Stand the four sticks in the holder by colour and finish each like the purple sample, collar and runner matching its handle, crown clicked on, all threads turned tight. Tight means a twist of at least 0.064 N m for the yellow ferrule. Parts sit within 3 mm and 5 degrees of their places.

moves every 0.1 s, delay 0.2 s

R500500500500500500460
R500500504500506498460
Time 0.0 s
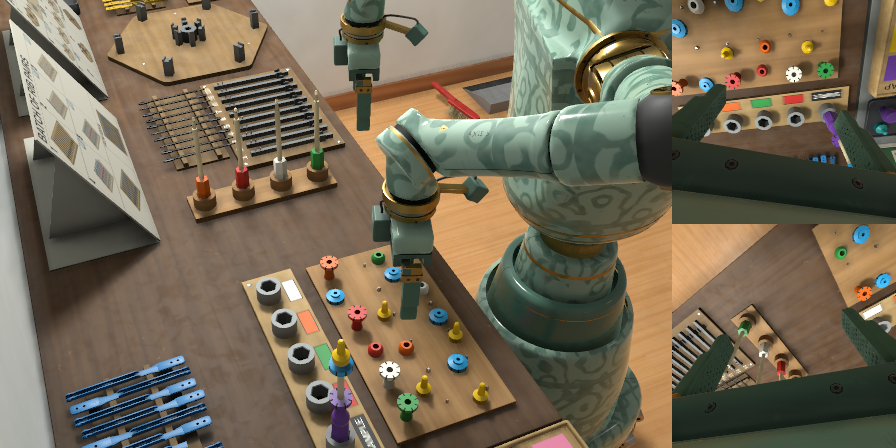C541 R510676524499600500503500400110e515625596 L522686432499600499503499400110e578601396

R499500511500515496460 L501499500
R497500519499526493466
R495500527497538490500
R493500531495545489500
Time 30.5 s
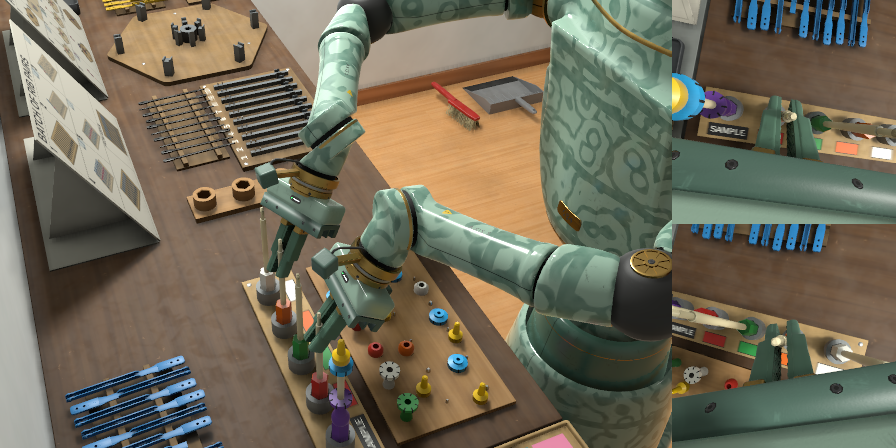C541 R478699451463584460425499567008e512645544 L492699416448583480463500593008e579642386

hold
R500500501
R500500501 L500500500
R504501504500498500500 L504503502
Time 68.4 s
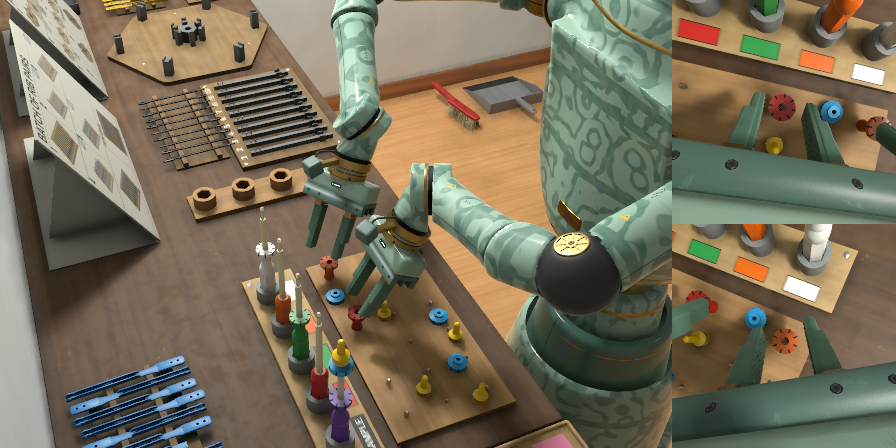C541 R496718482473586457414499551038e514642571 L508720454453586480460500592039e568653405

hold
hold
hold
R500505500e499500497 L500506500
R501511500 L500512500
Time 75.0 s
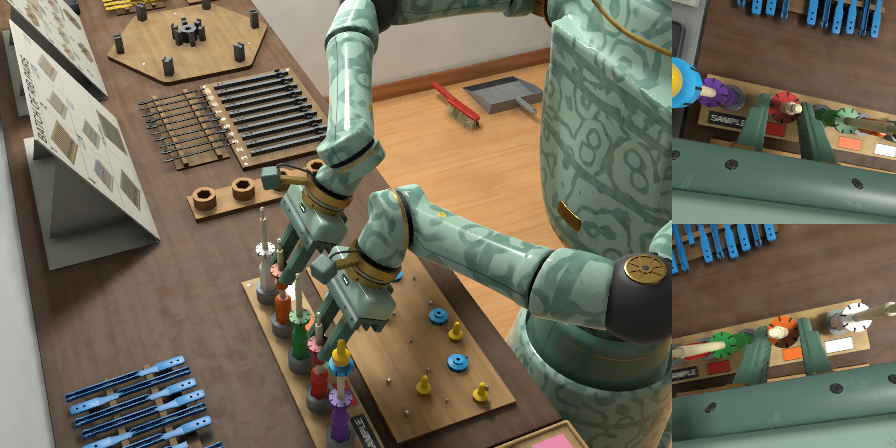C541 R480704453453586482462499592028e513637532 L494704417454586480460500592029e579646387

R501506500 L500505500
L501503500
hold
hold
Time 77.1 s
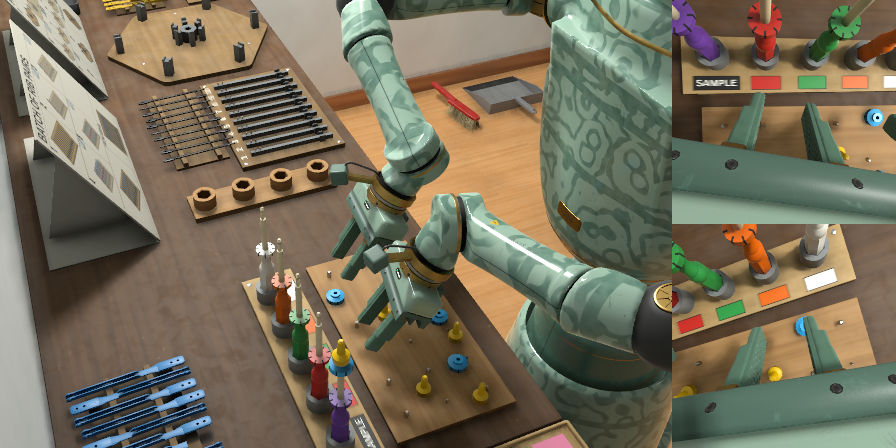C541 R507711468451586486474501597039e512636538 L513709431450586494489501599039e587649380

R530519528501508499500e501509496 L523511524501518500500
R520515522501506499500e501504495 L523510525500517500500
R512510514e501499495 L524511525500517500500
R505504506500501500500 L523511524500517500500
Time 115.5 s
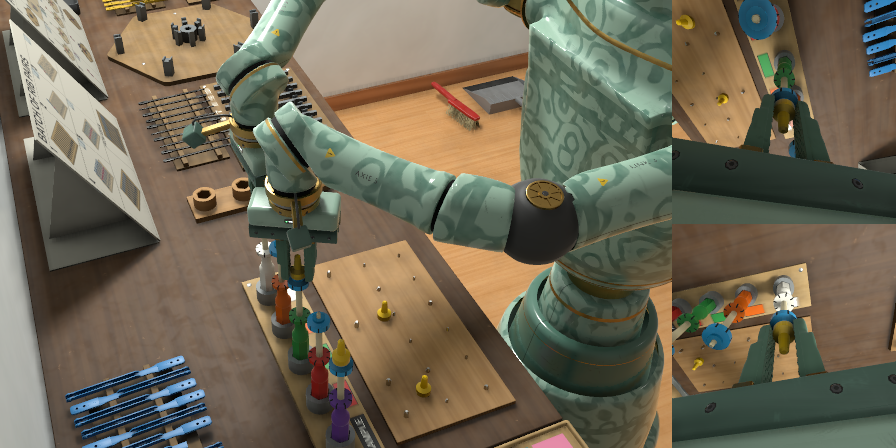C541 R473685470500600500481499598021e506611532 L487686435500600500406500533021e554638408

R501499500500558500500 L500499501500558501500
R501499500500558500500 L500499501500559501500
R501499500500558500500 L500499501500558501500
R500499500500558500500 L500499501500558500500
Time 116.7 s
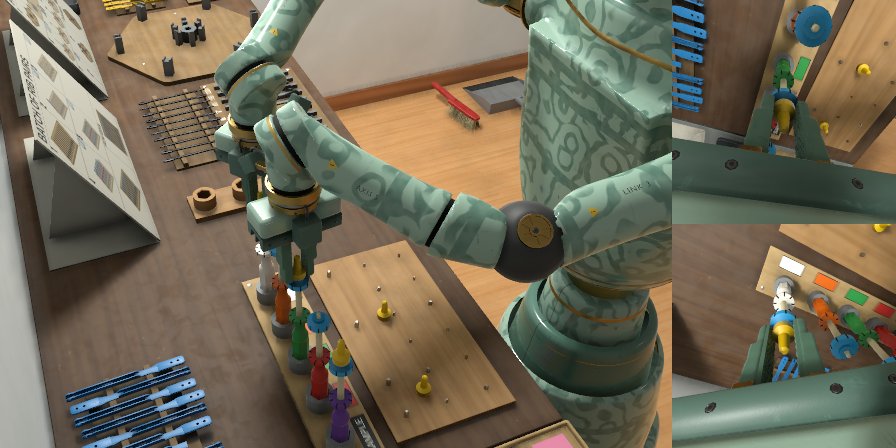C541 R473685470500600500585500447021e507609530 L487686435500600500588500547021e554648412

hold
hold
R500499500500477500510 L501499500500477501510
R500500500500455500500 L501499500500455501500
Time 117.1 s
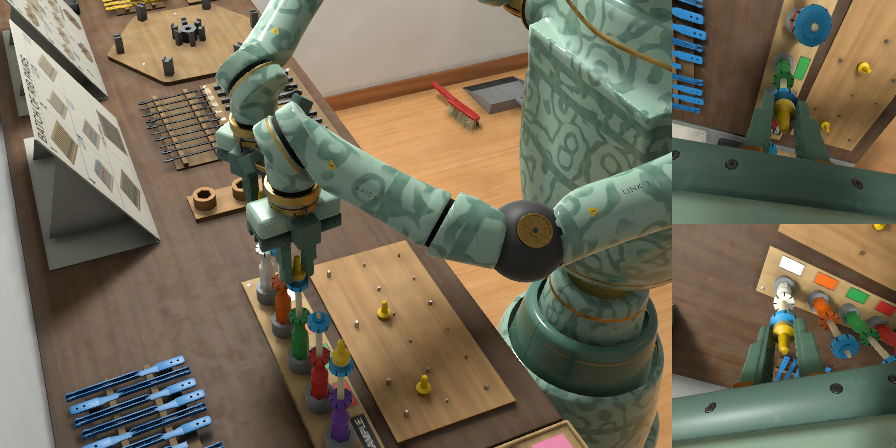C541 R473685470500600500585500448021e507609531 L487686435500600500588500548021e554648412

R501500500500448500500 L501499500500447500500
R501499500500447501500 L500499500500447500500
R500499500500447501500 L500499500500447500500
R501500500501447500500 L501499500501447500500
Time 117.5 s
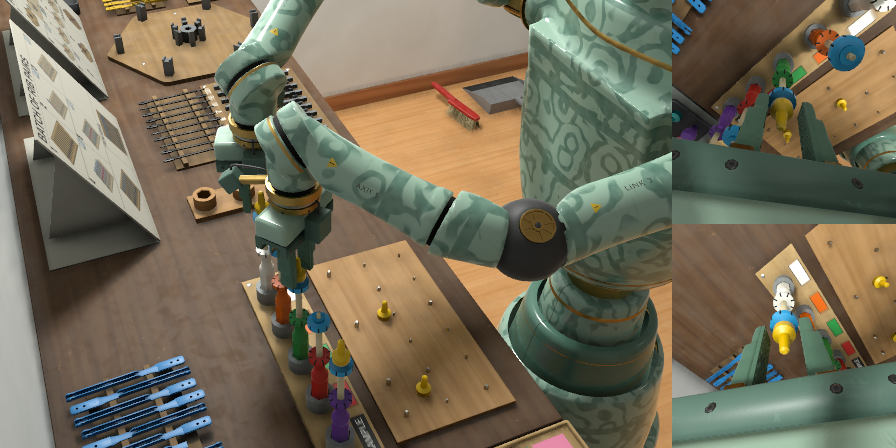C541 R473685470500600500598500519031e507610531 L487686435500600499532501595031e554645410

R501500500501447500500 L501500500501448500500
R501499500500448500500 L501500500500448500500
R500499501500448500500 L501499500500448500500
R500500501500447500500 L501499501500448500500
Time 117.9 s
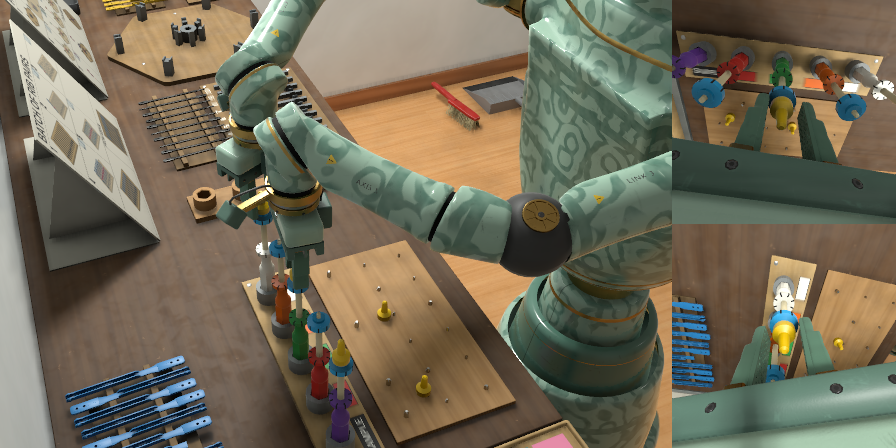C541 R473685470500600501553499585031e506611531 L487686435500600500453500588031e554641408

R501500500500447500500 L501500500500447500500
R501499500500448500500 L500499500501447500500
R501499500500447500500 L500499500501447500500
R501499500500447500500 L501499500500448499500e500487499
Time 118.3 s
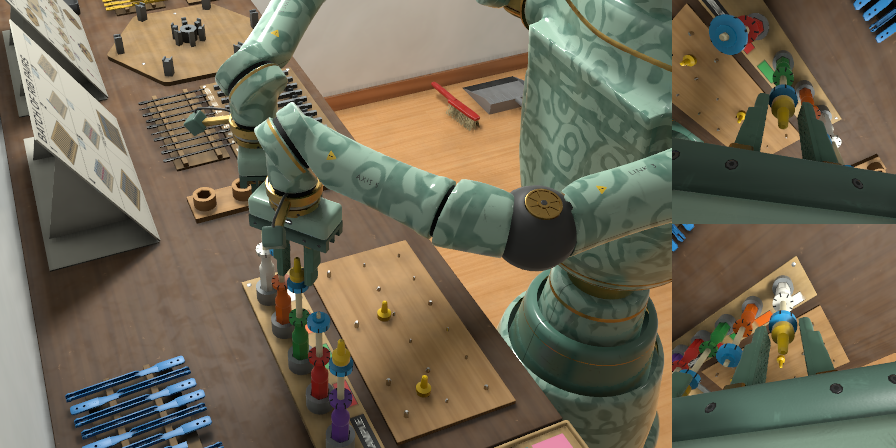C541 R473686470500600501475499597031e506612532 L487686435499600500403499526031e554638407

R500499500500448500500 L501499500500448499500
R500499500500448500500 L501499500500448500500
R501500500500447500500 L501499500500447500500
R501500500500448500500 L501499500500448500500
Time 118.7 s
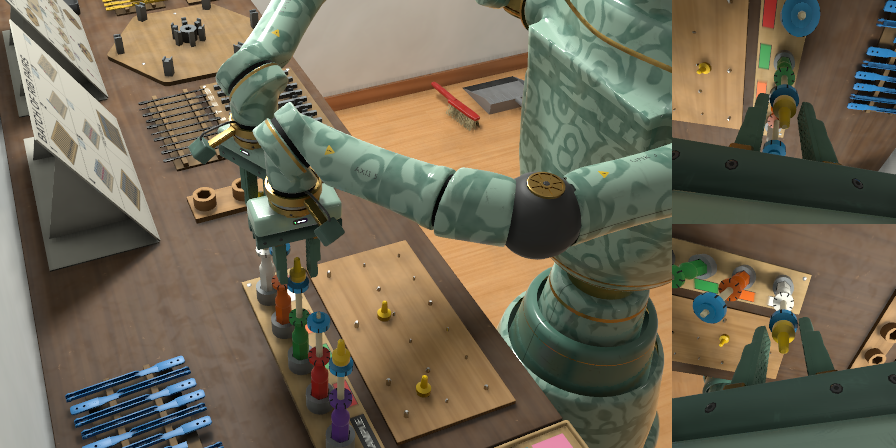C541 R473685470500600501412499547031e506612532 L487686435500600500415500447031e554633407

R500499501500448500500 L501500501501448500500
R500499501500451500500e501497501 L500500500500451500500
R501499500500470500500 L500499500500470500500
hold
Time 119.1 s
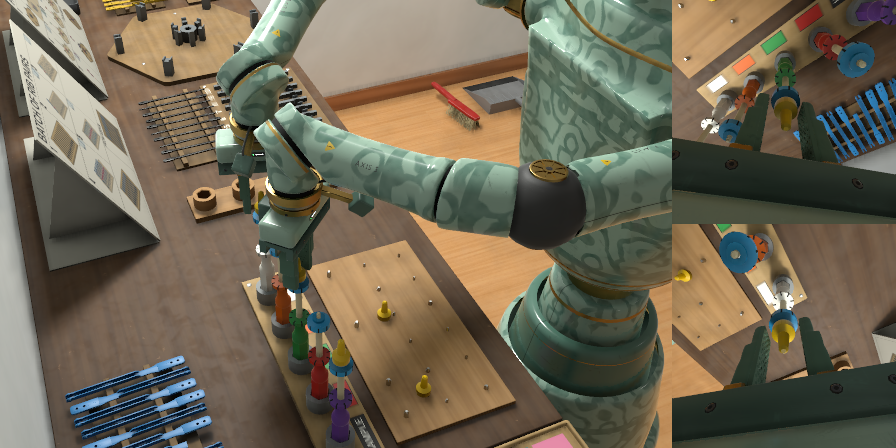C541 R473686470499600501404500471031e506612532 L487686435500600500478500403031e554629407

hold
hold
R500500500500523500484 L501499500500523500484
R500500500500546500500 L501499500500546500500
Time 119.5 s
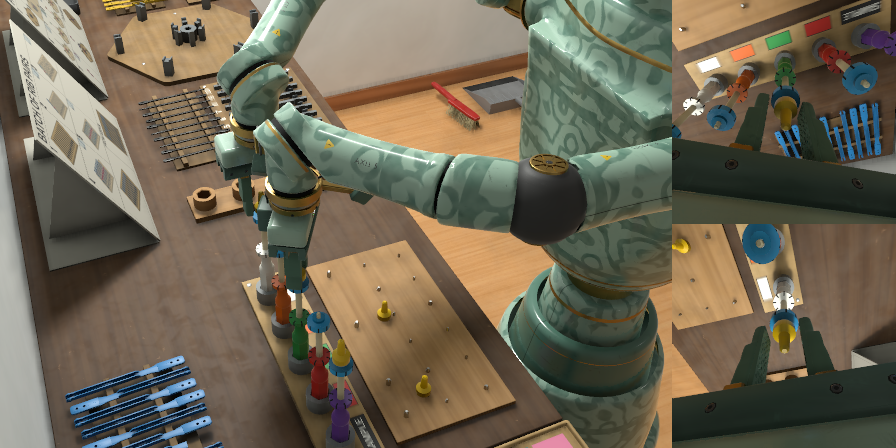C541 R473685470499600501407500463031e506612532 L487686435499600500486500401031e554629407

R501500500500552500500 L501500501500553500500e500508500
R501500500499553500500 L500500501500554500500
R501499500499553500493 L500500501500553500500
R500499500500554500504 L500500501500553501500
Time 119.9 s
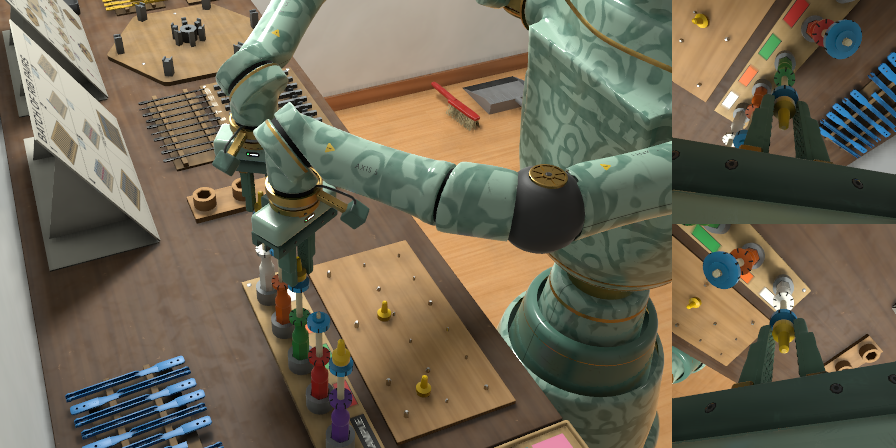C541 R473685470500600501407500536021e506612532 L487686435500600500422500438021e554632407

R500499500500553500500 L500500500500553501500
R501499500500553500500 L501500500500553501500
R501499500500553501500 L500499500499552501500
R501499500500553501500 L500499500499553501500
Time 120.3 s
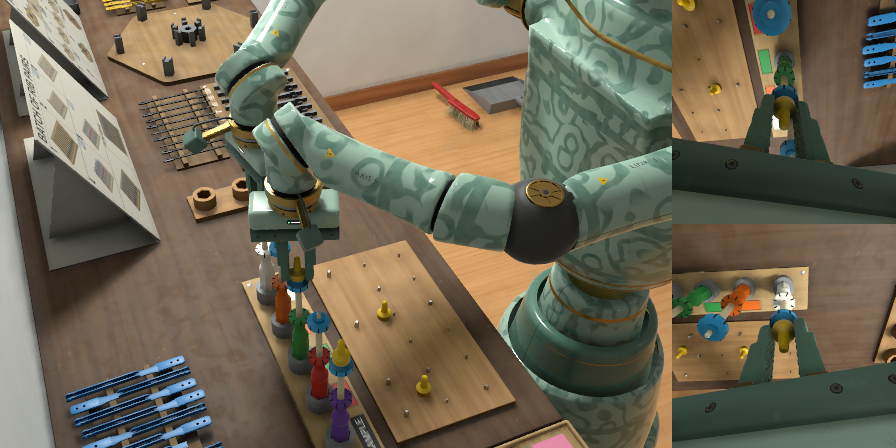C541 R473685470500600501464499593021e506612532 L488686435500600501401500515021e554637407

R500499501500553500500 L500499500500553501500
R500499501500554500500 L500499501500553501500
R500499500500554500500 L500499501500553501500e499505502
R500499500500552501500 L500499501500553501500
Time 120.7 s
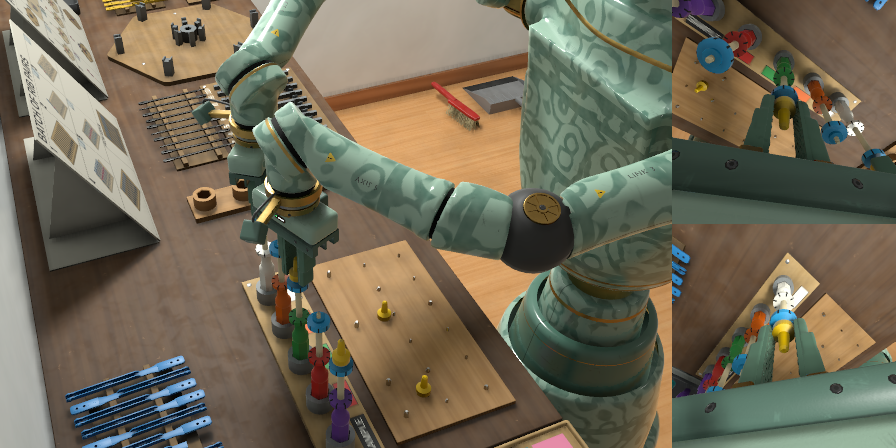C541 R473685470500600501544499590021e506612532 L487686435500600500444500583021e554641408

R501500500500553501500e502496499 L500499501500553501500
R501500501500553500500 L500499501500553501500
R500499501500553500500 L500500500500554500500
R500499501500554500500 L500500500500553500500
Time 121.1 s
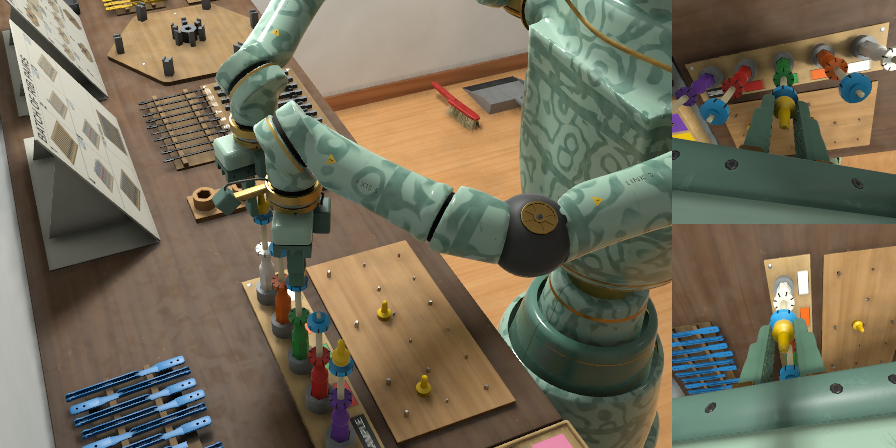C541 R474686470500600501596500529021e507611531 L487686435500600499522501597021e554644410

R500499500500554500500 L501499501500553500500
R500499500500549501500 L501499501500549500500
R501499500500531501500 L500499500500531500500
L500499500500510501500
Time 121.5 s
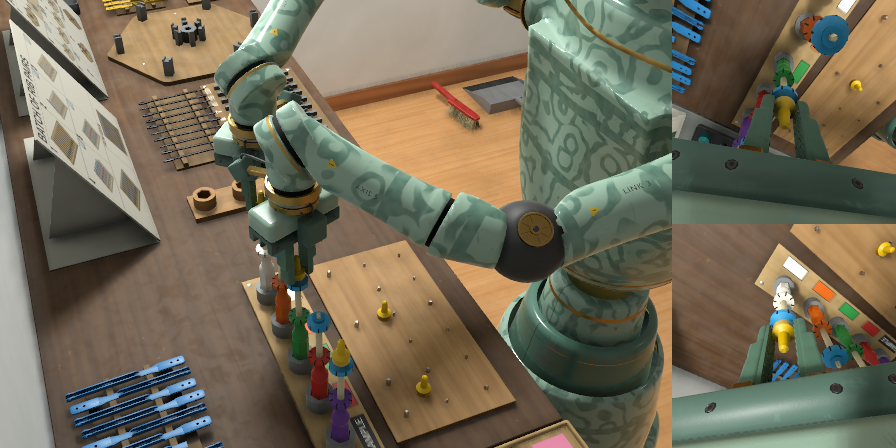C541 R473686470500600500587500451021e507610531 L487686435500600499586500552021e554648412

R500499501500501500500
hold
hold
R500499500500475501510 L501500500500475500510
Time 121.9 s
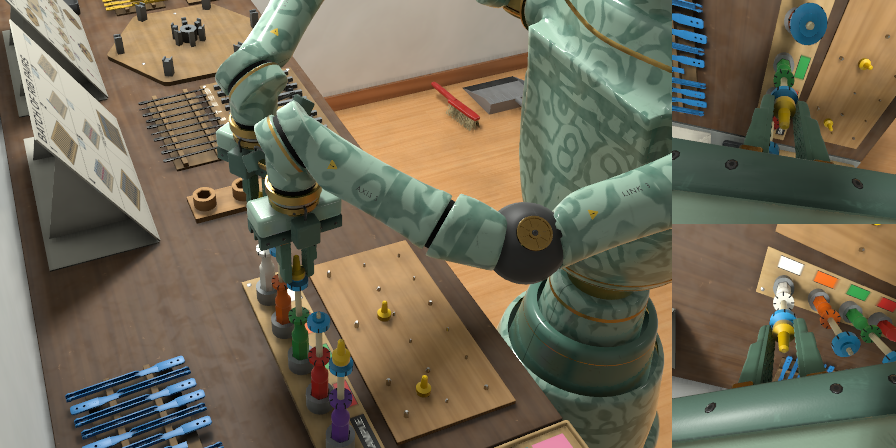C541 R473686470500600500583500444021e507610531 L487686435500600500590500544021e554648412

R500499500500450501500 L501500500500450500500
R501500500501442500500 L500499500500442500500
R501500500501442500500 L500499500500442500500
R501499500500442500500 L501499500501442500500
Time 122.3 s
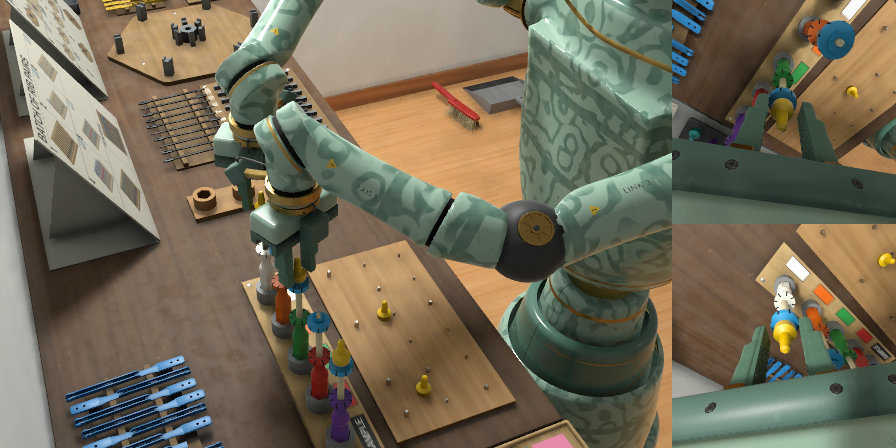C541 R473685470500600500600500501031e507611531 L487686435500600499550500587031e554646410

R501499501500443500500 L501499501500443501500
R501500501500442500500 L501499501500442500500
R501500500500442500500 L501500500500442500500
R500499500500442500500 L500500500500442500500
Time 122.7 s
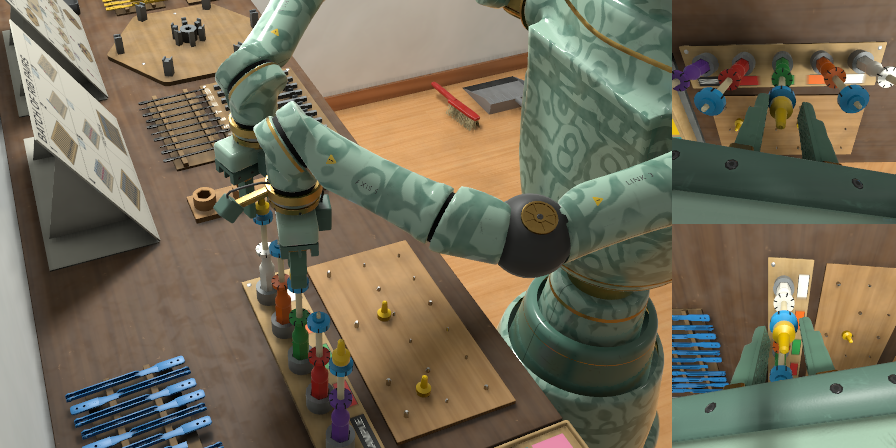C541 R473685471500600501562499578031e506612532 L487686435500600500464500593031e554642409

R500499500500443500500e501498499 L500499500501443500500
R501499500500442500500 L501499500501442500500
R501499500500442501500 L501499500500443500500
R501500500500443500500 L501500500500443500500
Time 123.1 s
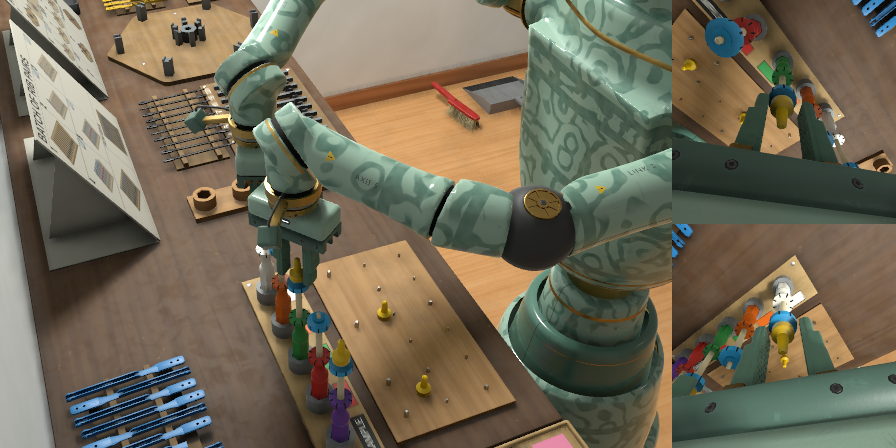C541 R473685470500600501477499597031e506611531 L487686435499600500404499528031e554638407

R500499500500443500500 L500499500500442500500e500486498
R500499500500442500500 L501499500500442500500
R501499500500441500500 L501499500501442500500
R501499500500443500500 L501499500501443500500
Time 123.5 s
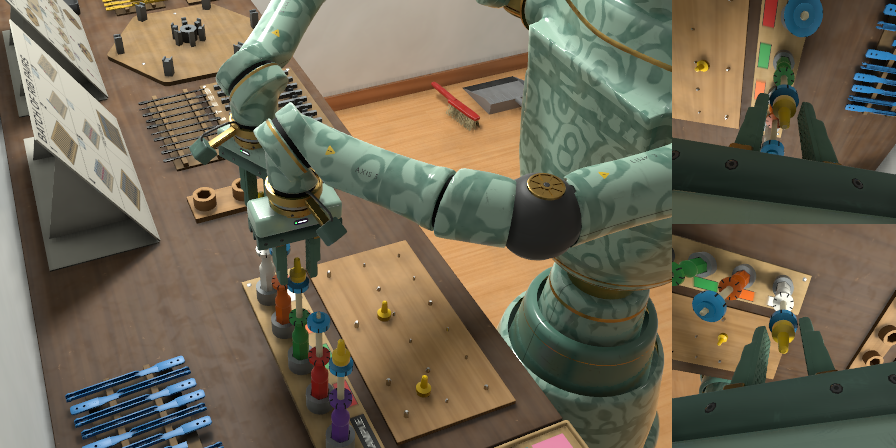C541 R473685470500600501410499543031e506612532 L487686435499600500418499443031e554633407

R500500500500442500500 L501499500500442499500
R500500501500443500500 L501499501500443499500
R501499501500442500500 L500499500500442500500
R501499500500442499500 L501499500500442500500
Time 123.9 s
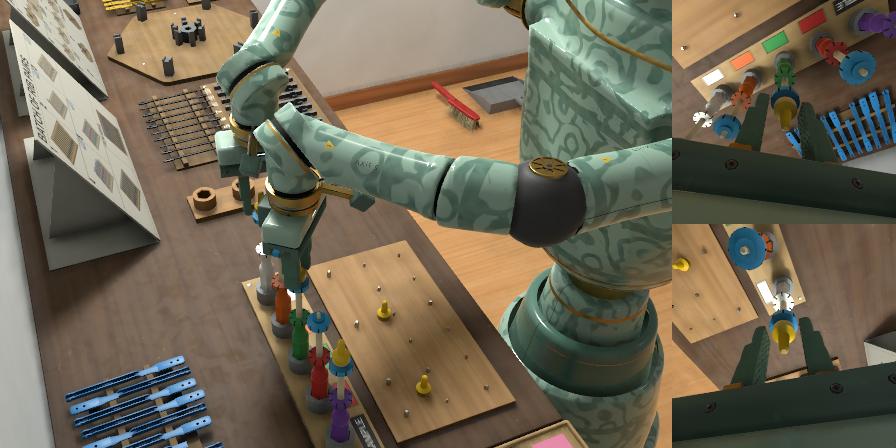C541 R473686470499600500410500457031e506613532 L487686435500600500492500400031e554628407

R502500499500442500500 L501499499501442500500e501485502
R501500500500442501500 L501500500501442500500
R500499501500447501500 L501499500500447500500
R500499501501467500500 L500499500500467500500
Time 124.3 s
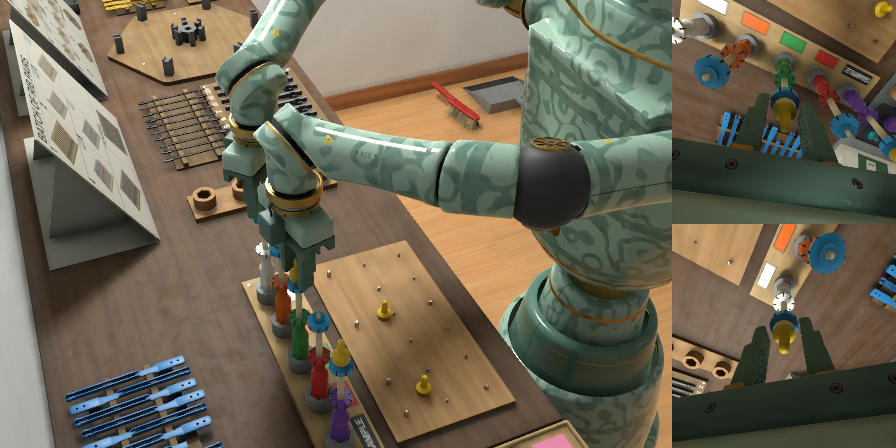C541 R474685470500600500478500403031e506613533 L487686435499600500573500432031e554622408

R501501500501489500500 L500498500500489500500
hold
R500499500
R500499500500504500484 L501500501500505500484
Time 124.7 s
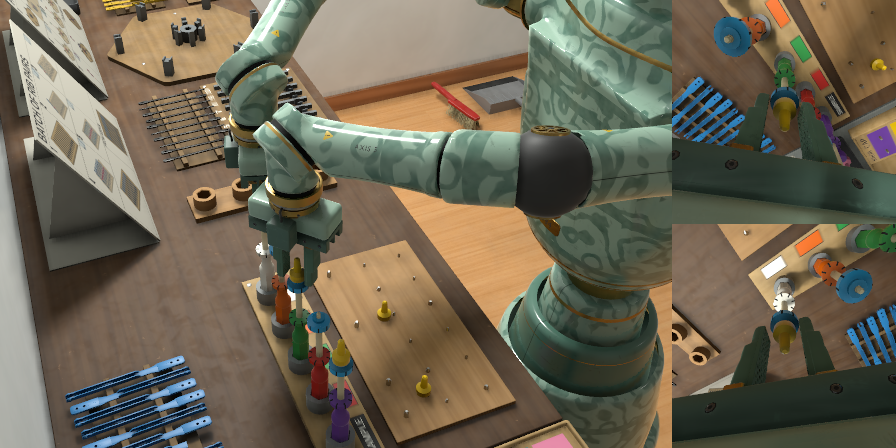C541 R473686470500600500507500400031e505613533 L487686435499600500590501457031e554621409

R501499500500525500500e501497498 L501500501500525500500
R501499500500547500500 L501499500500547500500
R501499500500557500500 L500499500500557500500
R500499500500559500500 L500499501499558500500
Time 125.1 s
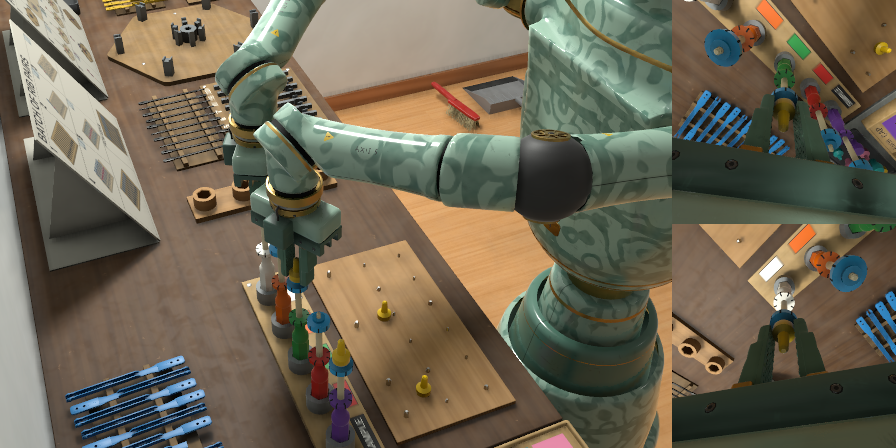C541 R473685470500600500470500404021e506612532 L487686435499600500568501427021e554623408

R501499501500558501493 L500499501500557500500
R501499501500558501504 L500499500500559501500e500509498
R500499500500558500500 L501500500500558501500
R500500500501558500500 L501499502499558501500
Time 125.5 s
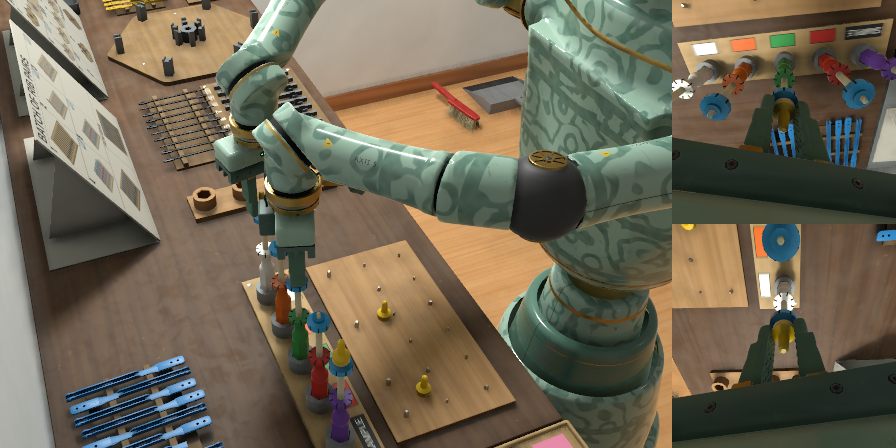C541 R473685471500600500407500464021e506612533 L487686435500600501484501401021e554629407

R501500500500559500500 L500499501500559500500
R501500500500558500500 L500500501500558500500
R500499501500558501500 L500500501500558500500
R501499501500558501500 L501499500500558500500
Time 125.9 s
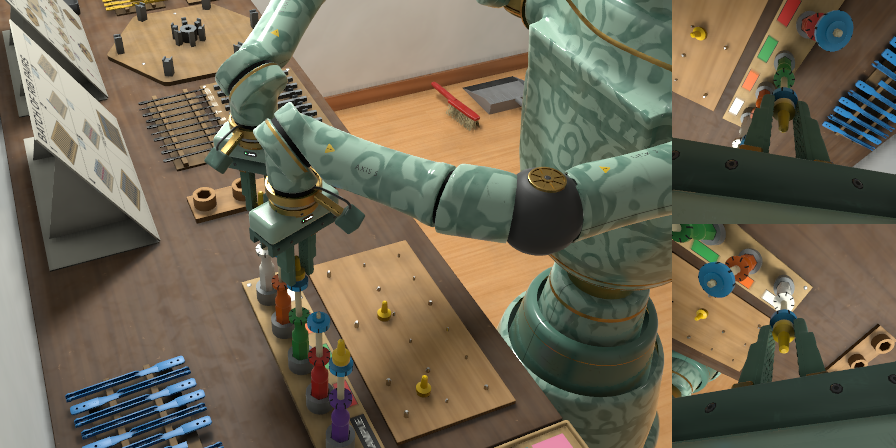C541 R473686470500600501414500550021e506612532 L487686435500600500413500450021e554634407

R500499500500557500500 L501499500500557501500
R500499500500558500500e502496497 L500499500500557501500
R501499500500559500500 L500499501500558500500e499506502
R501499500500558501500 L500499501500559501500
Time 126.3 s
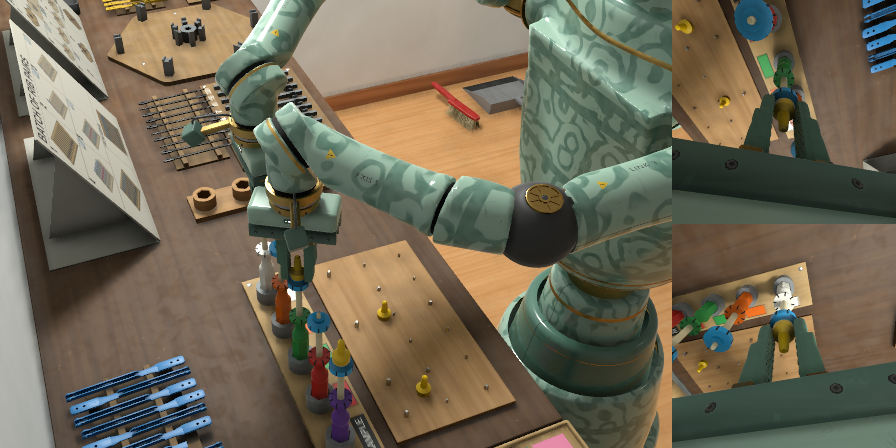C541 R473686470500600500485500599021e506612532 L487686435500600500407500536021e554639408

R500499501500558500500 L500499501500558501500
R500499501500558500500 L500499501500557501500
R501499501500558500500 L500499501500558501500
R501499500500558500500 L500499501500558501500
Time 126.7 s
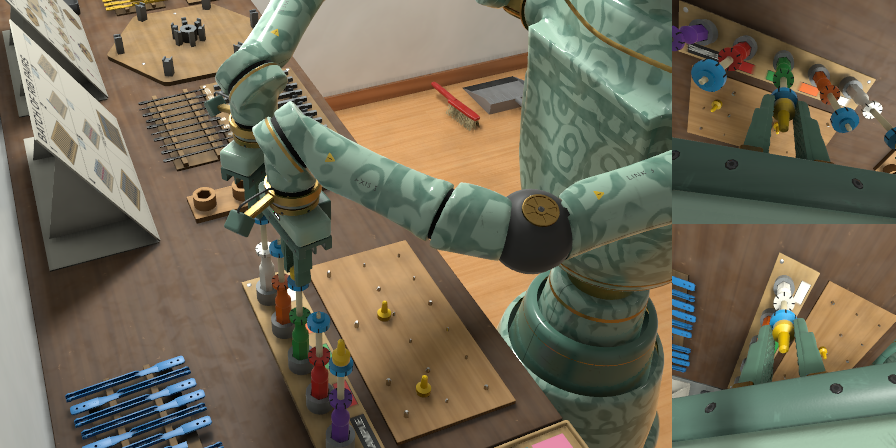C541 R473686470500600500568500573021e506611532 L487686435500600500470501595021e554642409

R500499500500559500500 L501500500500559500500
R500499500500558500500 L501500500500558500500
R501499500500558500500 L500500500500558500500
R501499500500554500500 L500499501500555500500
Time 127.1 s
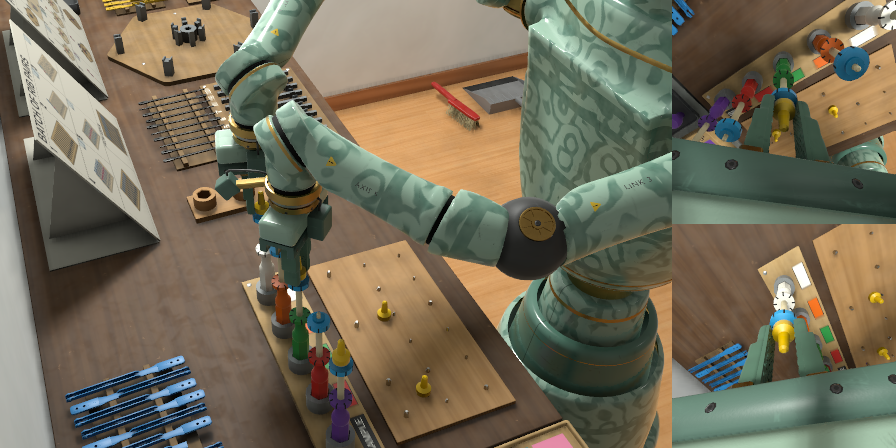C541 R473686470500600500600500493021e507611531 L487686435500600499556501583021e554646410

R500499501500533500500 L500499501500533501500
R500499501500512500500 L500499500500511501500
hold
L501499500500500500500
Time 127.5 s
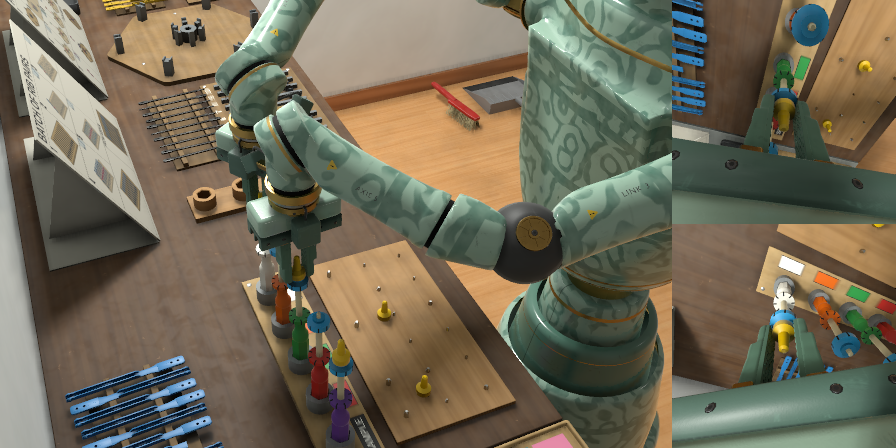C541 R473686470500600500583500444021e507610531 L487686435500600500590500544021e554648412

hold
hold
R501499500500475500510 L501499500500475500510
R501499500500450500500 L501500500500450500500
R501499500500443501500 L500500500500443500500
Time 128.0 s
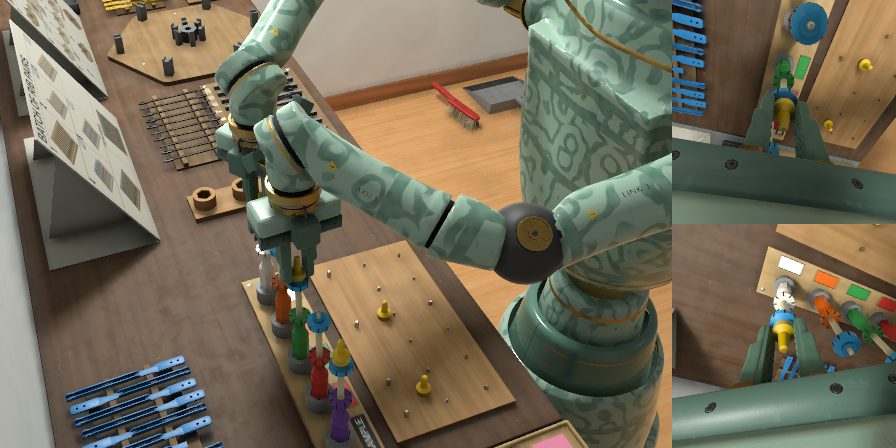C541 R473685470500600500591500458031e507610531 L487686435500600500582500557026e554648411

R501500500500442501500 L500499500500442500500
R501500500500442500500 L501499501500442500500
R501500500501443500500 L501499501500443500500
R500499501501442500500 L501499500500443500500
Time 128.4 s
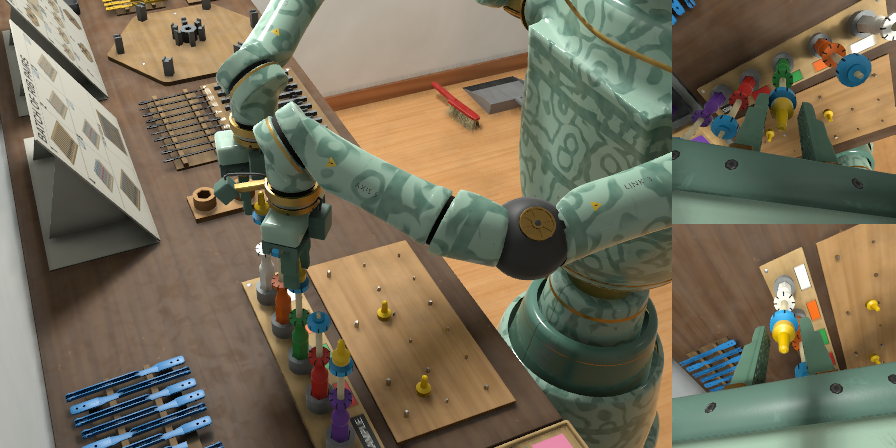C541 R473685470500600500590500544031e506611532 L487686435500600500507500600031e554644410

R500499500500441500500 L501499499500442500500
R501499500500442500500e501498501 L501500500501441500500
R501499500500442500500 L500499501501442500500
R501499500500441500500 L501499500500442500500
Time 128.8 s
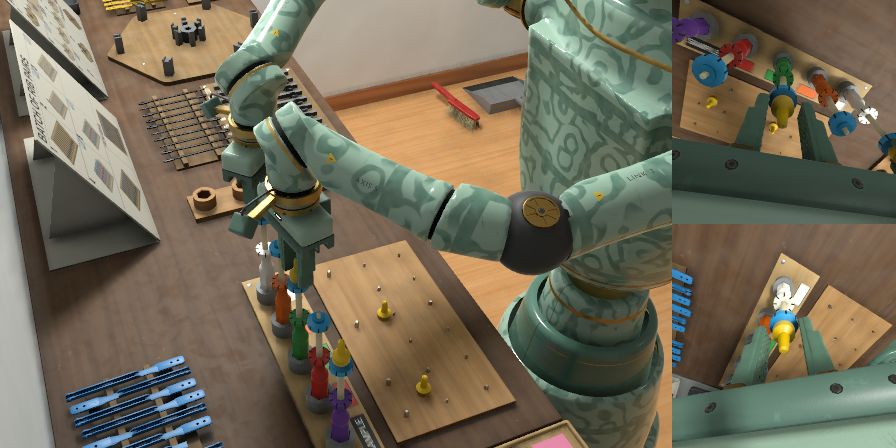C541 R473686470500600501523499597031e506612532 L487686435500600500427500568031e554640408

R500500500500442500500 L501500500500442500500e500487497
R500499500500442500500 L500500500500441500500
R501499500500442500500 L501499500500442500500
R501500501500442500500 L501499500501443500500
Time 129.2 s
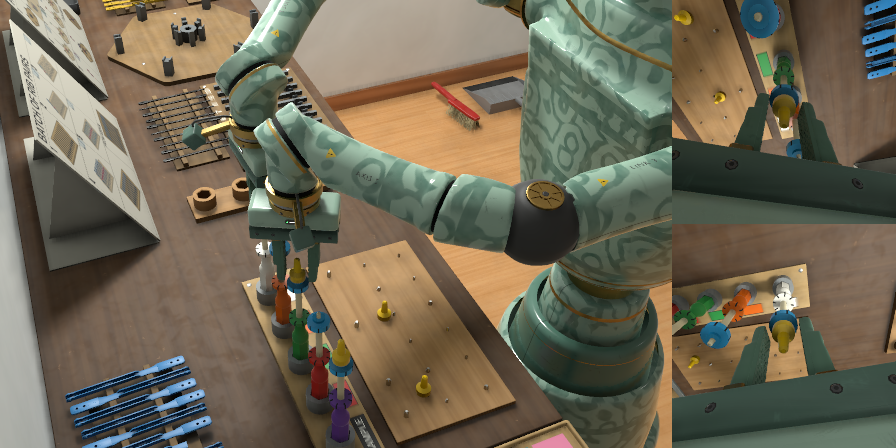C541 R473685470500600501437499578031e506612532 L487686435499600500401499484031e554635407

R500500501500442500500 L501499500501442500500
R500499500500443500500 L501499501500443500500
R501499500500443500500 L501499500500443499500
R501500500500442500500 L500499500501442500500
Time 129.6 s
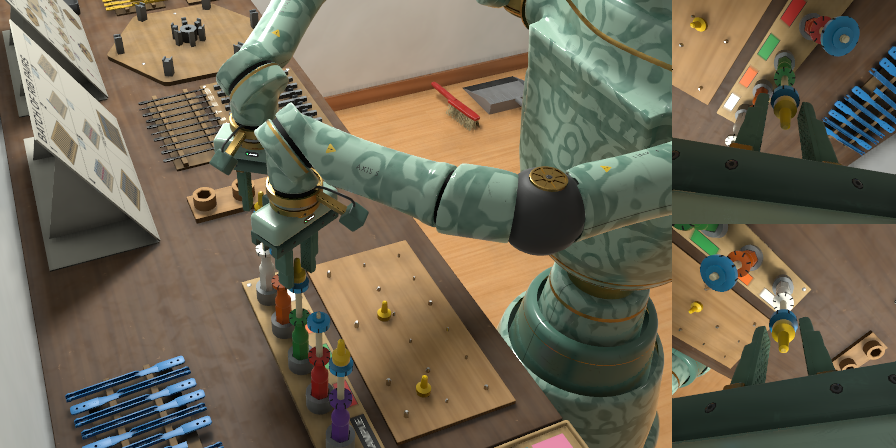C541 R473685470499600501400499500031e506612532 L487686435499600500450499414031e554631406

R501500500500442499500 L500500500500441500500e501485502
R501499500500442499500 L501499500500442500500
R501499500500442500500 L501498500501442500500
R500499500500442501500 L501499500501442500500
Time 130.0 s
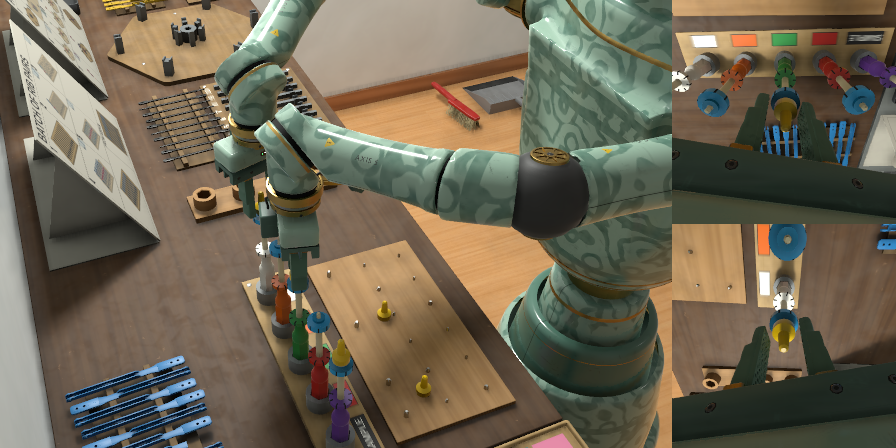C541 R473686470501600500437501422031e506613532 L487686435499600500537500407031e554625407

R500500500500446501500 L501499500500446499500
R500500501500467500500 L500499500500468500500
L500498500500489500500
hold
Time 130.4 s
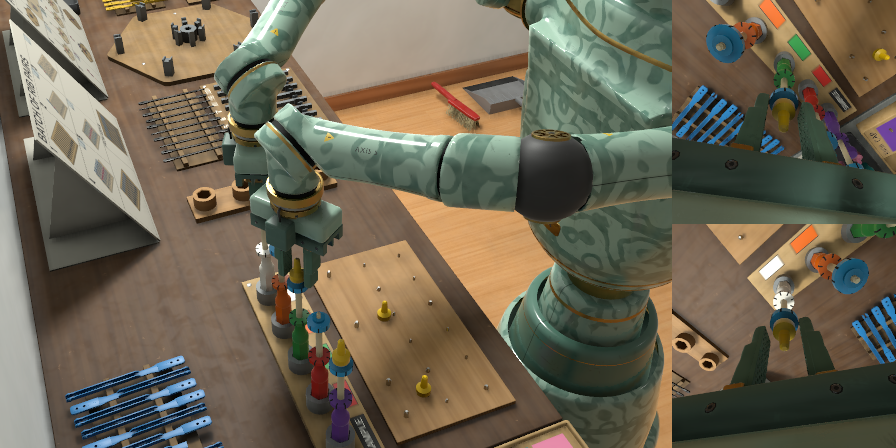C541 R473686470501600500506500400031e505613533 L487686435499600500589501455031e554621408

hold
R501499500500525500484e502495498 L501500501500525500484
R501499500500550500500 L501500501500550500500
R501499500500557500500 L501499500500557500500
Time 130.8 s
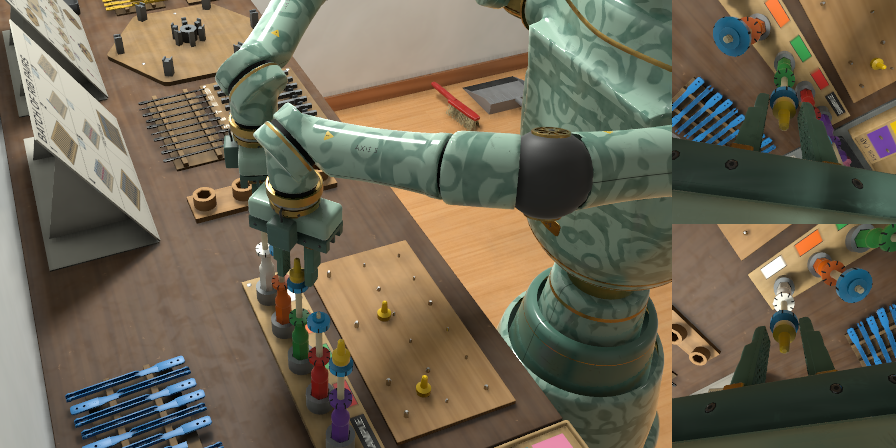C541 R473686470500600500491500400021e506613532 L487686435499600500582501442022e554622408

R500499500500558500500 L500499501500558500500
R500499501500558500493 L500500501500558500500e500509499
R500499501500558500504 L500500501500558500500
R501499500500558501500 L501499500500558501500
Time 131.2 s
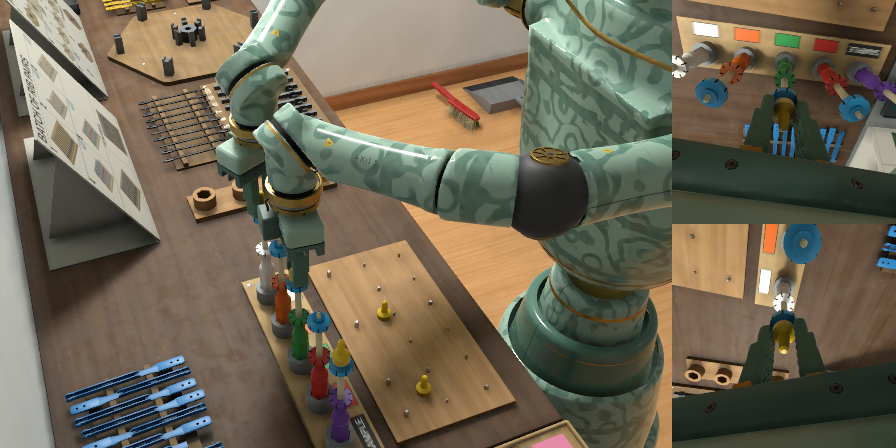C541 R473686470500600500417500444021e506612532 L487686435500600500507500400021e554627407

R500500500501559500500 L501499501499559501500
R500499500500558500500 L500499500500557500500
R501499501500558500500 L500500501500557500500
R501499501500558500500 L500499501500558501500
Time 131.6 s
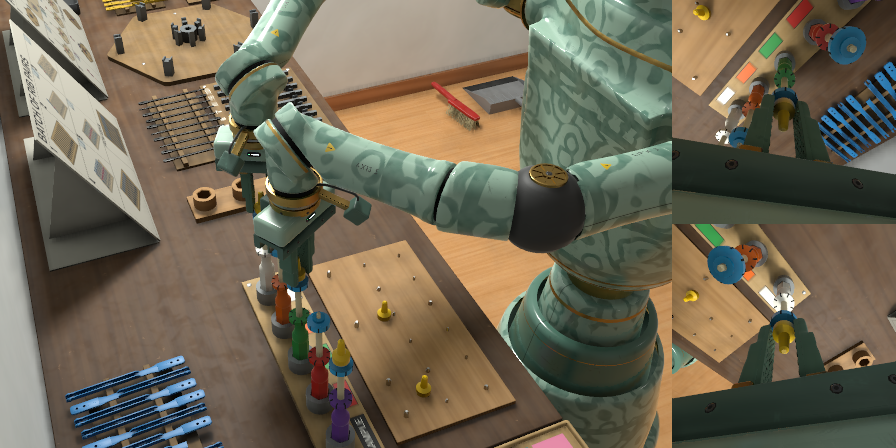C541 R473686470500600500405500530021e506612532 L487686435500600500427500432021e554632407

R501499500500557500500 L501499500500558501500
R501499500501558500500 L501499500500558501500
R501499500501558500500 L500499501500557501500
R501499501500557500500 L500499501499557501500e500506502
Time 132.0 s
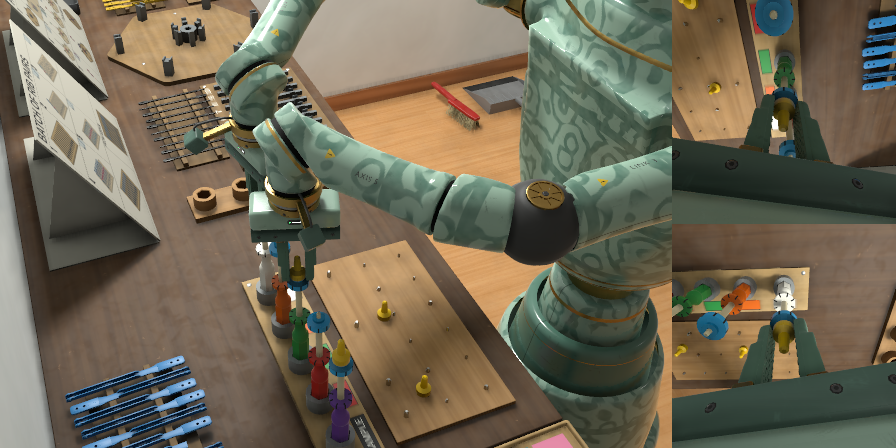C541 R473686470500600500464500593021e506612532 L488686435500600501401500516021e554638407

R501499501500558500500 L500500501500559501500
R500499500500558500500 L500499501500558501500
R500499500501558500500 L500499501500558501500
R501499500500557500500 L500499500500557501500
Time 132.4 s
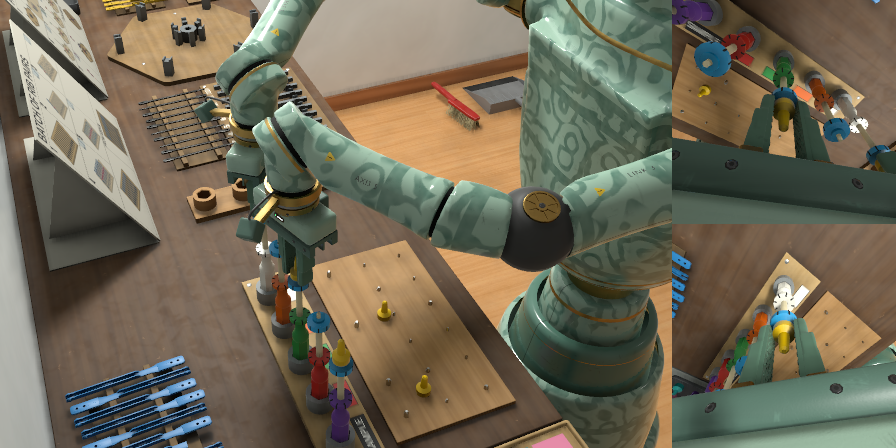C541 R473686470500600500550500586021e506612532 L488686435500600500450500587021e554641409

R501499501500558500500 L500499500500558500500
R501499501500558500500e502496498 L500499501500558500500
R501499500500559500500 L501500501500558501500
R501499500500559500500 L501500500500558501500
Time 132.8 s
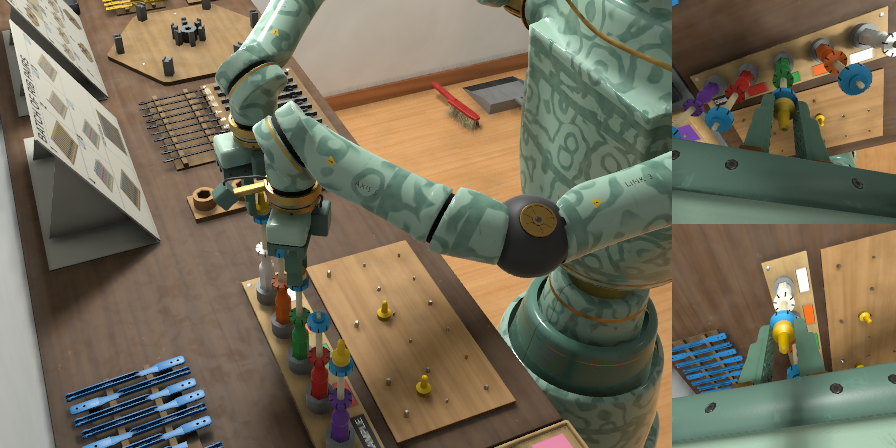C541 R473686470500600500599500516021e506611531 L487686435500600500536500593021e554645411

R500499500500554500500 L500499500500554500500
R500499501500533500500 L500499500500533500500
L500499500500512501500
hold
